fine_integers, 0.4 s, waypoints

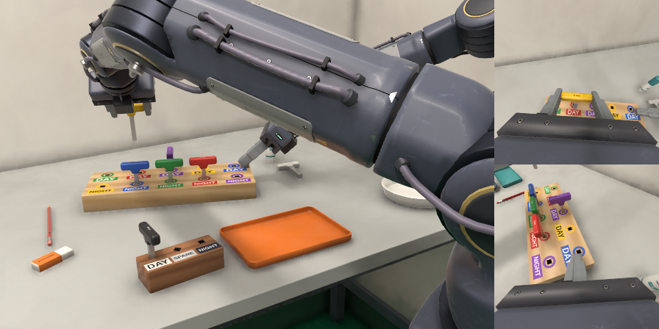R 728 51 50, 47 57 -67, 77 -64 0, 0. L 805 266 180, 72 -32 -61, -40 -91 0, 55. Camera -109 545 387, 81 -48 -34, -52 -85 -3
72796,5083,5043,-23451,-11053,-10423,0,80478,26552,18027,26125,-5505,12767,5533

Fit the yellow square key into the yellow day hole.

72657,5127,4351,-23561,-11087,-10199,0,78825,16533,17345,26131,-5567,12770,4548
